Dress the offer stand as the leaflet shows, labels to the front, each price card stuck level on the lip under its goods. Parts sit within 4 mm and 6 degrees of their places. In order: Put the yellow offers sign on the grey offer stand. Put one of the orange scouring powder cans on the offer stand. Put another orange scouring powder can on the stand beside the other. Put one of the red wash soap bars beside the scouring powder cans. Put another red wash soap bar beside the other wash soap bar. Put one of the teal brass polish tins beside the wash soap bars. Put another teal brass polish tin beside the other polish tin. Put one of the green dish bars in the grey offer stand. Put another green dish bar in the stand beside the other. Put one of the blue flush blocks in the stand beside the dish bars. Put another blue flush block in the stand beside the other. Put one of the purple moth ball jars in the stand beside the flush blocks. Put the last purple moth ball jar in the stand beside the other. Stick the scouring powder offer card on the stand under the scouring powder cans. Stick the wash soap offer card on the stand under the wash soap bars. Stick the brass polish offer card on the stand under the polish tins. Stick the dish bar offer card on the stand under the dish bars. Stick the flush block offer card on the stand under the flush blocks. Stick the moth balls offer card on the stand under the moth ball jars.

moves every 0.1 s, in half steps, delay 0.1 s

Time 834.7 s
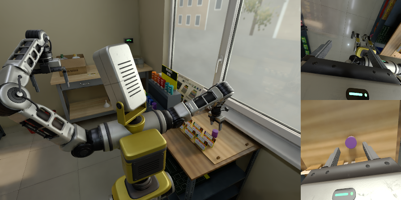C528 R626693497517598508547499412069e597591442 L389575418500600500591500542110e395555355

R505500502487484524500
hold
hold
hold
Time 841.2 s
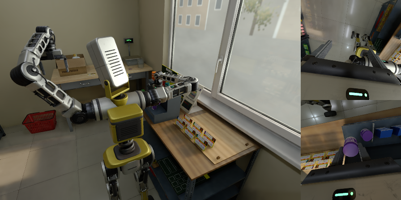C528 R515662553500600500453500588043e572607507 L363575474500600500591500542110e369555411

hold
hold
hold
hold
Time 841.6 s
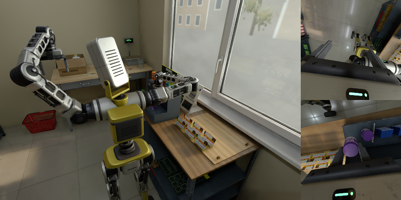C528 R516662552500600500453500588043e572607507 L363575473500600500591500542110e370555410

R500514500
R498530501
R497552504
R496564504
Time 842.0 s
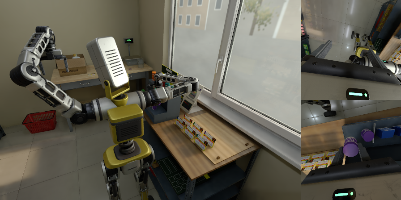C528 R515665552500600500453500588043e572607507 L363575473500600500591500542110e369555411

R496556502
R496538502
R498518501
hold
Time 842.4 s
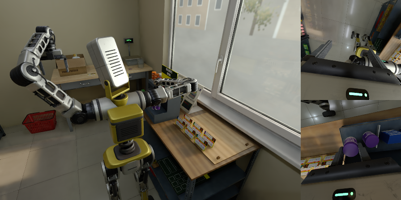C528 R515676553500600500453500588043e571610510 L363575474500600500591500542110e369555411

hold
R500500500
hold
R500506500
R500518500501500497500
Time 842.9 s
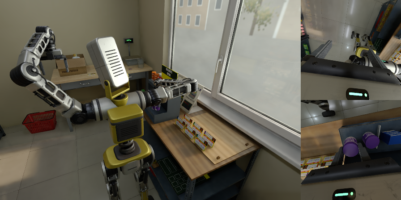C528 R515677553500600500453500588043e571610510 L363575474500600500591500542110e369555411

R501528502
R500534500
R500530500
R500520500
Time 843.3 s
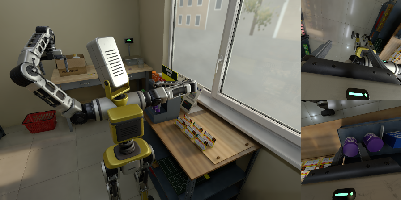C528 R515684553501600500453500588043e571613511 L363575474500600500591500542110e369555411

R500510500
hold
hold
R500504500500500500515
hold
